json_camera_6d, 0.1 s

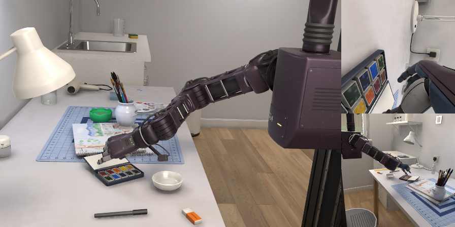R -178 137 1158, -49 43 76, -80 13 -59, 40, tips 13 4 105, 13 76 106, 6 36 62, -8 34 55, -18 33 50. Camera 1281, 6 -95 -29
{"arm": {"position": [-0.178, 0.137, 1.158], "rotation": [0.354, 0.893, -0.279, -0.798, 0.133, -0.588], "gripper": 0.040, "thumb": [0.013, 0.004, 0.105], "index": [0.013, 0.076, 0.106], "middle": [0.006, 0.036, 0.062], "ring": [-0.008, 0.034, 0.055], "little": [-0.018, 0.033, 0.050]}}

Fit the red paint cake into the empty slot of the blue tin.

{"arm": {"position": [-0.156, 0.103, 1.148], "rotation": [0.426, 0.861, -0.278, -0.742, 0.157, -0.652], "gripper": 0.041, "thumb": [0.013, 0.003, 0.105], "index": [0.013, 0.076, 0.105], "middle": [0.006, 0.036, 0.062], "ring": [-0.008, 0.034, 0.055], "little": [-0.017, 0.033, 0.050]}}
